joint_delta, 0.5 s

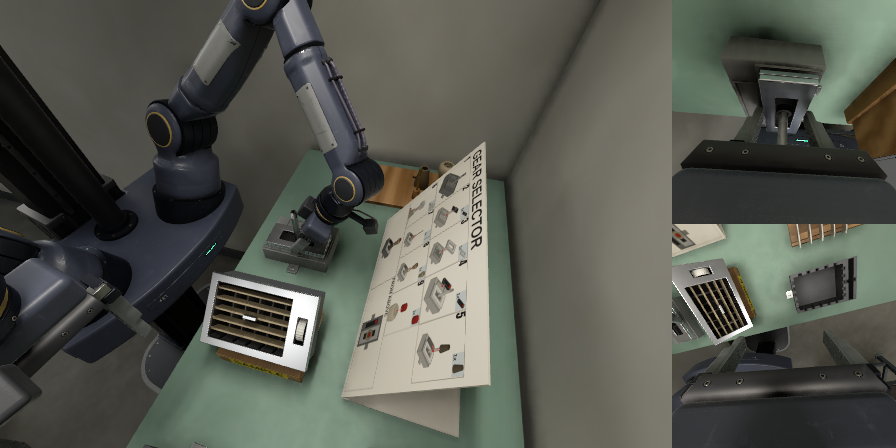R joints -14 4 -1 100 -20 81 17, 380 -220 284, 0 0 -100, 0 -100 0, 110. L joints 0 42 4 99 -13 73 27, 363 160 66, -54 -9 -84, 17 -99 0, 57. Torso joints 539. Base. Camera 632 -181 592, -31 58 -75, 89 45 -2

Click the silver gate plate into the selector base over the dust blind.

R500501500499500500500500 L504512497505496481497490 B500500500
